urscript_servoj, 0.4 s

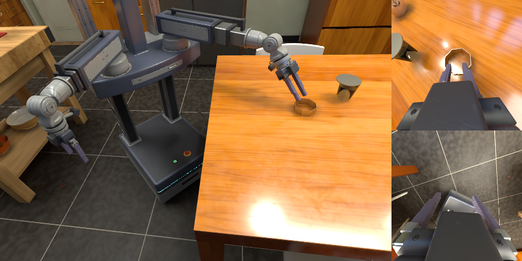R joints 50 5 5 0 -90 18, 314 -484 779, 0 0 -100, -93 -38 0, 80. L joints 17 49 52 7 -49 -25, 685 345 840, 66 11 -75, -3 -98 -17, 27. Torso joints 528. Camera 1047 -416 1416, -60 39 -70, 61 79 -7
servoj([0.8739, 0.005, 0.005, 0.0035, -1.5706, 0.3095]) # right
rq_move(0) # right
servoj([0.3009, 0.049, 0.052, 0.1181, -0.8509, -0.4385]) # left
rq_move(170) # left
set_torso([0.528])

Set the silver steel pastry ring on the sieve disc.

servoj([0.3087, 0.050, 0.053, 0.3255, -0.9044, -0.4971]) # left
